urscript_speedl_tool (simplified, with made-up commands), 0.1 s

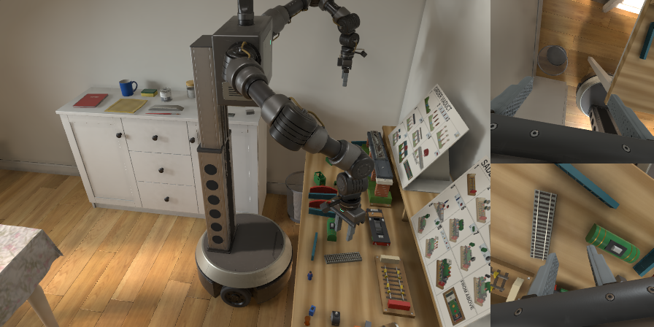R 306 851 874, 0 100 0, -51 0 86, 43. L 500 656 1799, 0 100 0, -19 0 -98, 110. Base. Camera 1716, -2 54 84, 100 3 0

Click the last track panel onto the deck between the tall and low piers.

right: speedl(in_tool([0.061, -0.121, 0.001, -0.01, -0.01, 1.08]), a=5)
right: rq_move(156)
left: speedl(in_tool([0.000, 0.000, 0.000, 0.00, 0.00, 0.00]), a=5)
left: rq_move(0)
set_base([0.000, 0.000, 0.00])
